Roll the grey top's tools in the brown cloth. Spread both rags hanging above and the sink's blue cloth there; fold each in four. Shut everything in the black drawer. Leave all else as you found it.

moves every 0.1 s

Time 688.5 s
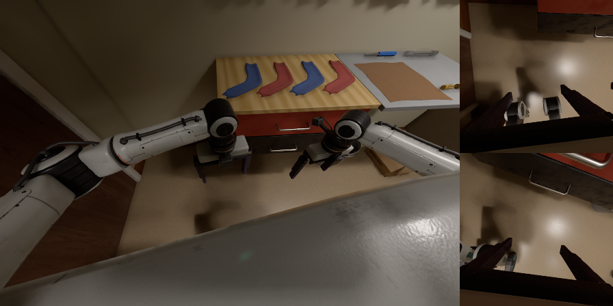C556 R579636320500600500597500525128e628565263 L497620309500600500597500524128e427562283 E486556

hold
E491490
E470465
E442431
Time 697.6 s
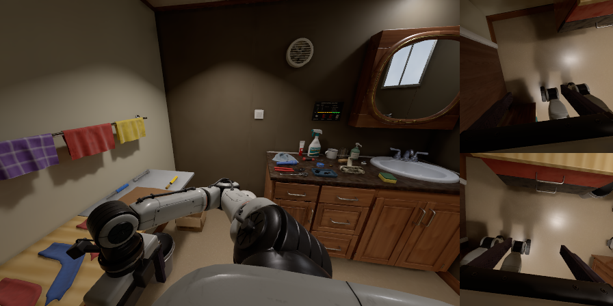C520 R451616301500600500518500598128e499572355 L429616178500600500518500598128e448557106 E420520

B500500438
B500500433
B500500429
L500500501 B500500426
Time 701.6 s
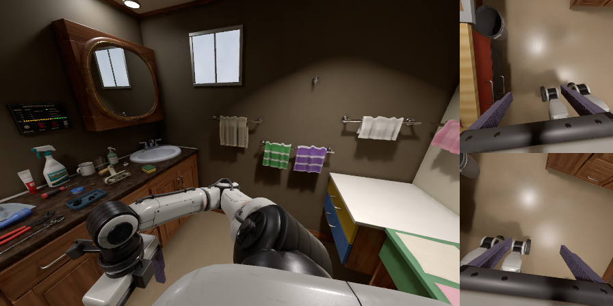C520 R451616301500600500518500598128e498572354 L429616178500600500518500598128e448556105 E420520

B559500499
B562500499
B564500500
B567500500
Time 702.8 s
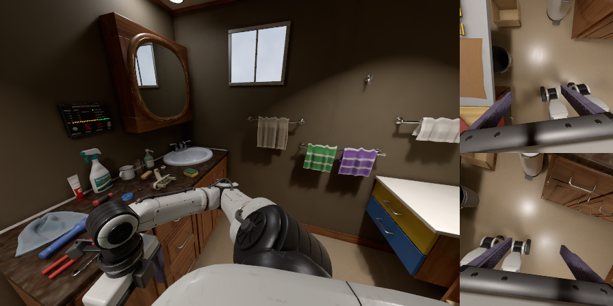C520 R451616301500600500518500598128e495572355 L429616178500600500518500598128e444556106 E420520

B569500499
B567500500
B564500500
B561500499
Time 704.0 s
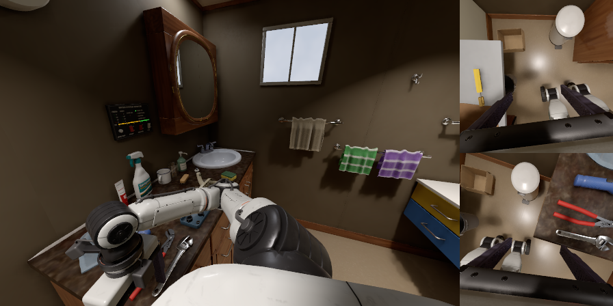C520 R451616301500600500518500598128e499572354 L429616178500600500518500598128e448556105 E420520

B523500500
B517500500
B511500500
B506500500
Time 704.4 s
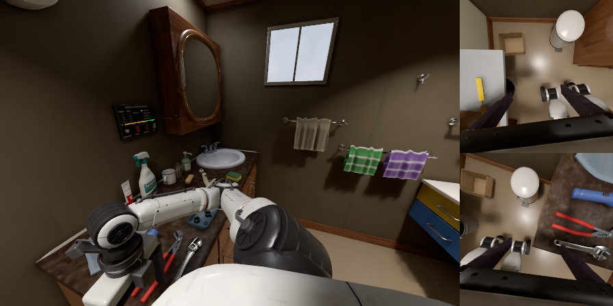C520 R451616301500600500518500598128e498572354 L429616178500600500518500598128e448556105 E420520

B502500501
B501500506
B503500514
B506500522
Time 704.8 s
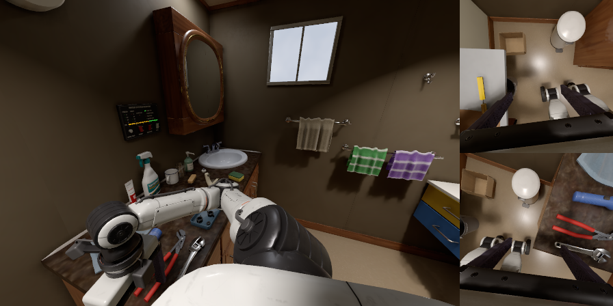C520 R451616301500600500518500598128e498572354 L429616178500600500518500598128e448556105 E420520

B508500529
R499500500500499500500 B509500536
B511500542
B512500548
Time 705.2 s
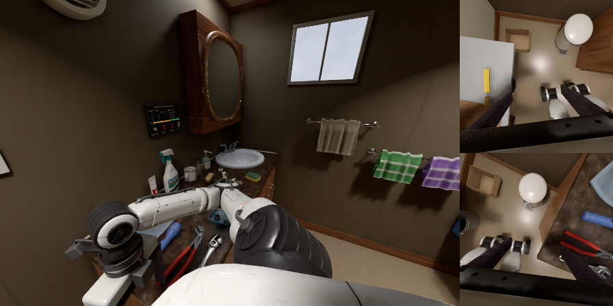C520 R451616301500600500517500599128e498572354 L429616178500600500518500598128e448556105 E420520

L500500499 B513501554
R500500499 B515501560
B516501565
B517501569
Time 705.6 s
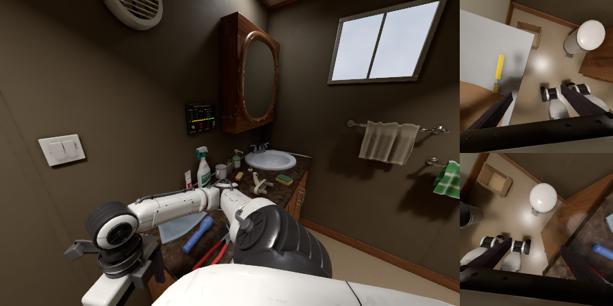C520 R451616301500600500517500599128e498573354 L429616178500600500517500598128e448556105 E420520

B518501572
B519501575
R499500500 B519502578
B519502580
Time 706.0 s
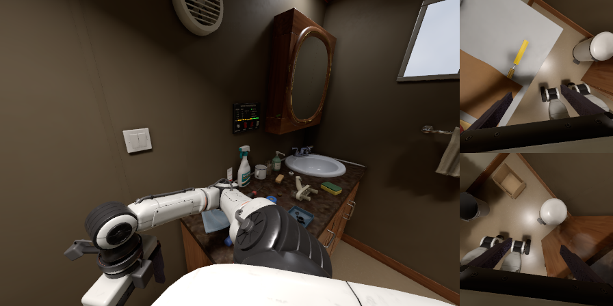C520 R451616301500600500517500599128e493573354 L429616178500600500518500598128e451556103 E420520

B520501581
B520501582
B520502582
B520502581
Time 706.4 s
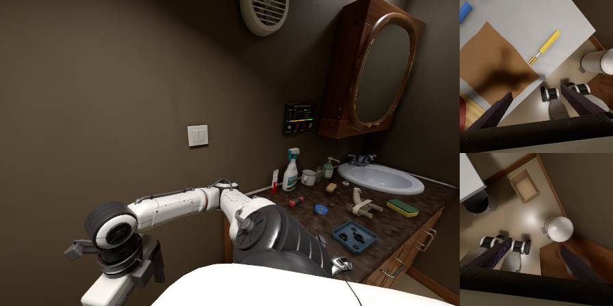C520 R451616301500600500517500599128e498573354 L429616177500600500518500598128e448556105 E420520

B520501579
B519501577
B518501574
B517501571
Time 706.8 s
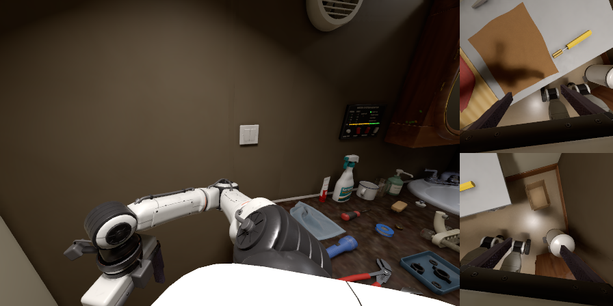C520 R451616301500600500517500599128e498573354 L429616178500600500518500598128e448556105 E420520

B517501567
B516501562
B514501557
R501500500 B512501551
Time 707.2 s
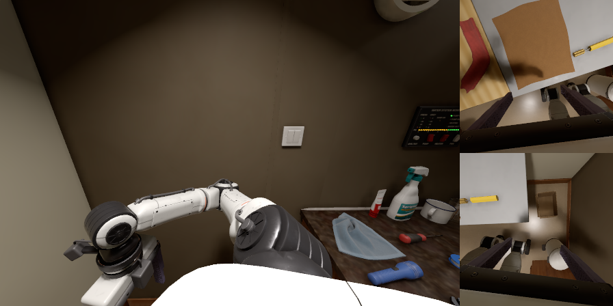C520 R451616301500600500517500599128e494573354 L429616178500600500518500598128e450556104 E420520

B511501545
B510500539
B508500533
L500500501 B506500526
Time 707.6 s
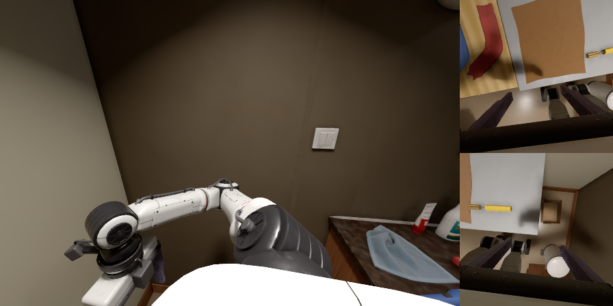C520 R451616301500600500517500599128e498573354 L429616178500600500518500598128e449556105 E420520

B504500518
B503500511
R501500501
hold
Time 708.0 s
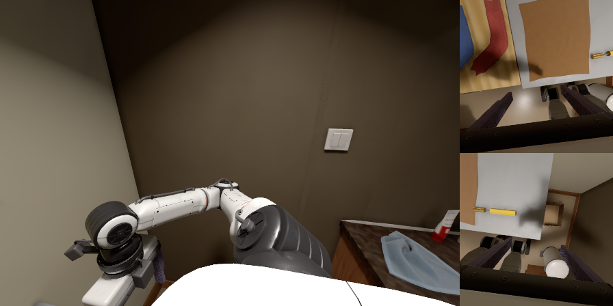C520 R451616301500600500517500599128e498572354 L429616178500600500518500598128e448556105 E420520

hold
hold
hold
E502501
E516505
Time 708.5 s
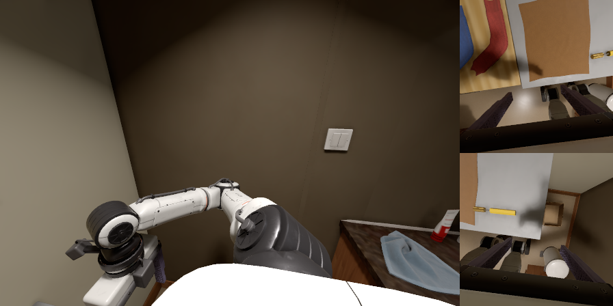C520 R451616301500600500517500598128e499572355 L429616178500600500518500598128e448556105 E420520

E542512
E574520
E604528
E629535
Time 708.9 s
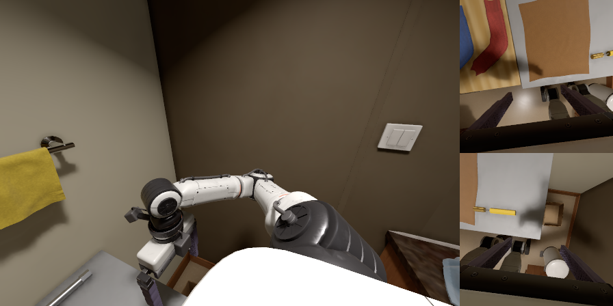C524 R473614312500600500543500590128e533570351 L419614199500600500543500590128e418555124 E435524

E646540
E653542
E650542
E638538
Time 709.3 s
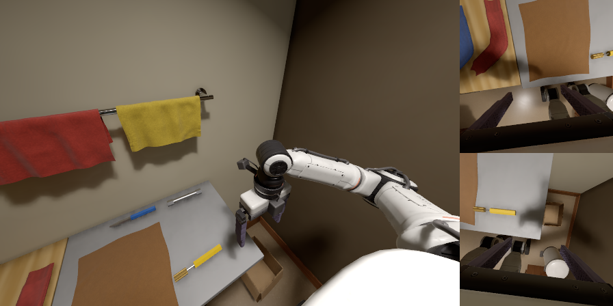C534 R531610313500600500589500546128e602566308 L419610256500600500589500545128e373551197 E473535

E617532
E589524
E555515
hold
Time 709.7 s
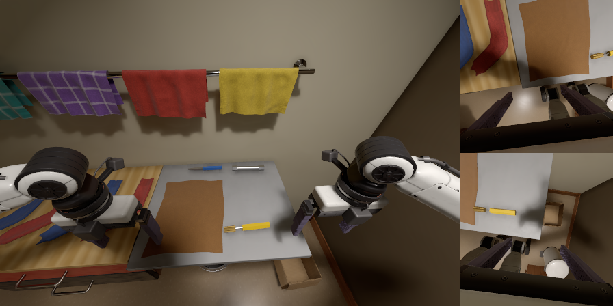C541 R564608294500600500600500504128e626564258 L439608290500600500600500503128e372548256 E498541

hold
hold
hold
hold
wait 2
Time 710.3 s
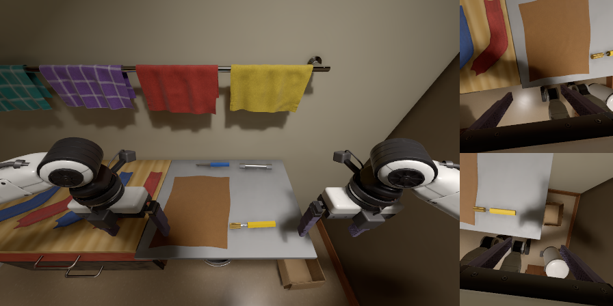C542 R566608291500600500600500500128e627564254 L441607292500600500600500500128e373548261 E500542

R500503500e500503500 L500504500e500503500
R500511500e500511500 L500511500e500511500
R500519500e500518500 L500518500e500518500
R500524500e500521499 L500523500e500522500
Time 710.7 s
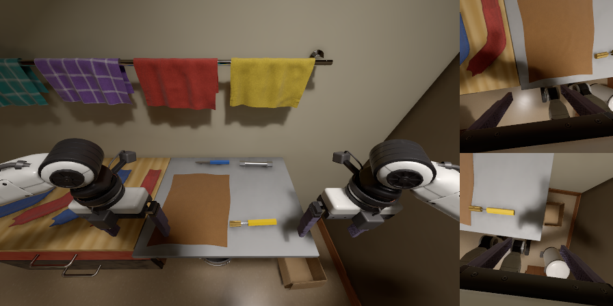C542 R566608291500600500600500500128e627562254 L441608292500600500600500500128e373547261 E500542

R500525500e500522498 L500525500e500522499
R500522500e500521499 L500523500e500521499
R500519501e500519500 L500519500e500520500
R500518500e500519500 L500518500e500519500
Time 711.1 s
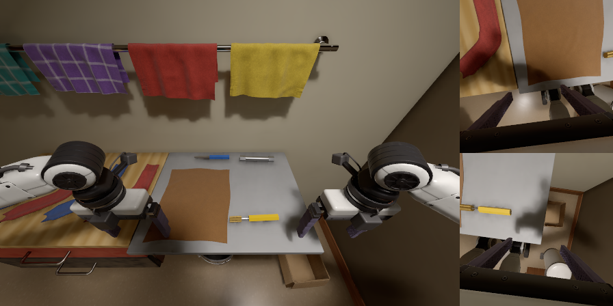C542 R566609291500600500600500500128e627563253 L441609292500600500600500500128e373547260 E500542

R500517500e500518501 L500517500e500518501
R500511500e500516503 L500512500e500515501
R500504500 L500504500
hold
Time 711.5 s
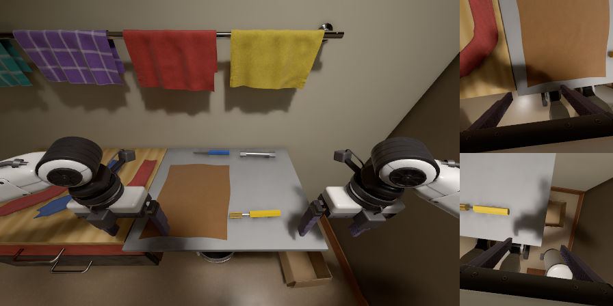C542 R566607291500600500600500500128e627563254 L441607292500600500600500500128e373547261 E500542

hold
hold
hold
R498500505500497500497 L503500505500503500497
R496500511501494499492e495499511 L505500511501506501492
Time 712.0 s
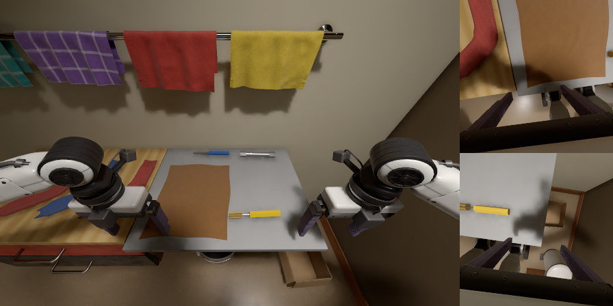C542 R566607292500600500600500502128e627564255 L442607293500600500600500498128e374548262 E500542

R495500517501492499500e494496515 L507500517502508502500
R493500520501490499485e492494518 L509500521502510502486
R491500524502488498500e493490520 L511500524502512502500
R490499526502487498494e492488521 L512500526503513503493
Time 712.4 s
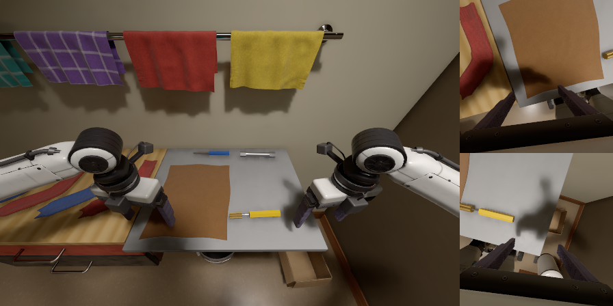C542 R563607301502600502598497517113e624561263 L446607301497600503598503483114e379549270 E500542

R491499527502487498500e491489520 L512500527503513503500
R491499527502486499493e491490518 L512500528503514502494
R490499527502486499500e489494517 L512500527503514502500
R490499527503486498494 L513499527503514502494
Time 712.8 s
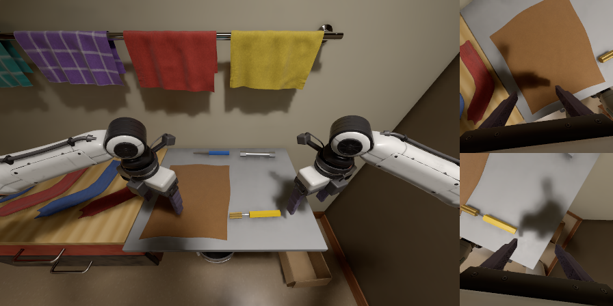C542 R559607313504600505593494537100e619557272 L451607314494600507592508463101e387550278 E500542

R490500527503486498500 L513499528503514502500
R491500527502487499493 L512500528503513502493
R491499527502487499500 L512500527504513503500
R490499527503486498494 L513499527504514503494
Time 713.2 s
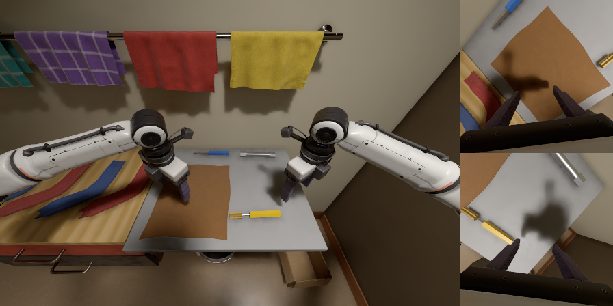C542 R555607325505599509582491556087e612557279 L457607326492599513582514445088e394549285 E500542

R490499527503486498500 L513499527503514502500
R490500527502487498493 L513500527503513502494
R490499527502487498500 L513499528503513502500
R490499527503486499494 L513499528503514502493
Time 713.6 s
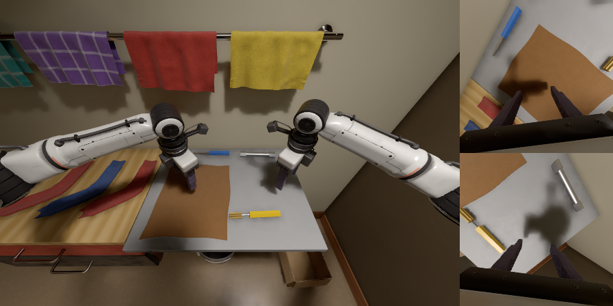C542 R550607337506599513568487572074e605556285 L462607338492598518568519429076e402549290 E500542

R490499527503486499500 L512499527503514502500
R490500527503487498494 L513500527504514502494
R490499527502487498500 L513500527504513503500
R490499527502486498493 L513499527503513503494
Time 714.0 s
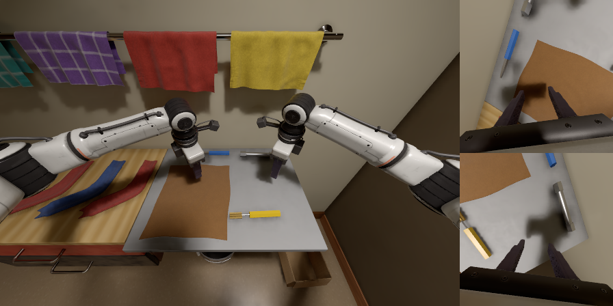C542 R546606349505598517552483584062e598554290 L468607350493597524551524417063e409548294 E500542

R490499527503486498500 L513499527503514502500
R490499527503486499494 L513499528503514502493
R490499527502487499500 L513499528503513502500
R490499527503487498493 L514499527504513502494
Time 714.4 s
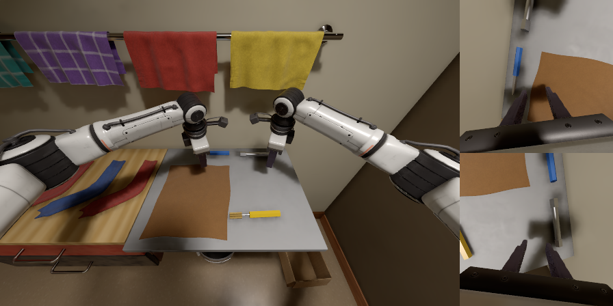C542 R541606361504598520532480592049e591552294 L474606362495596528531529409050e418546298 E500542

R489499527503486498500 L513500527504514502500e517495506
R490499526503486498495 L513500527503514503495e519495505
R491499525502488499500 L512499525503512502500e519496505
R492500522502489499497 L511499522503511502497
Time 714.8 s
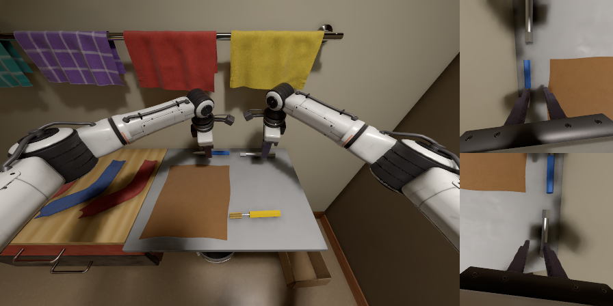C542 R537606373502597524512476596037e581549298 L480606374498594533511533406039e426544300 E500542

R493499517502491499500 L509499517503509502500
R495499513502494499500 L507499513502507501500
R497500507 L503499507
R499500502501499500500 L501500502
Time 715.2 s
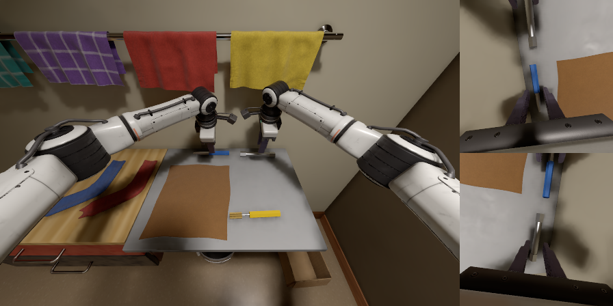C542 R535606378501597526502474597034e576548299 L482606380499594535501535406036e431544301 E500542

R500500500
hold
hold
R500502501 L500502501
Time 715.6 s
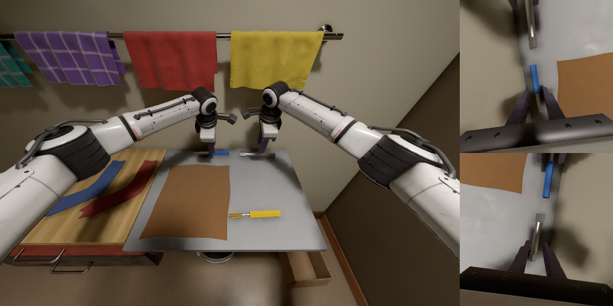C542 R535606378500597526502474597034e577548299 L483606380500593536501536407036e431544301 E500542

R499505501 L500505502
R499506501 L500506502
R499506501 L500505502
R500505501 L500504502
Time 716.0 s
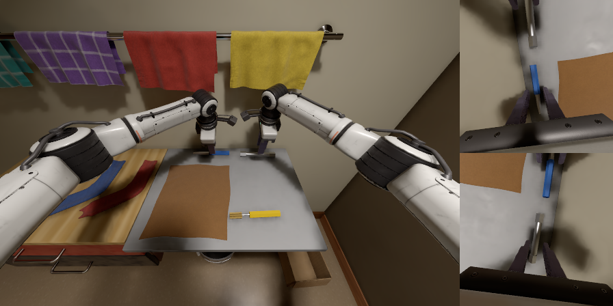C542 R534608379500597526502474597034e576549299 L483608381500593536501536407036e432545301 E500542

R500505502 L500505502
R500505502500500500497 L500505502500500500497
R499506501 L500505502
R499506501 L500505502
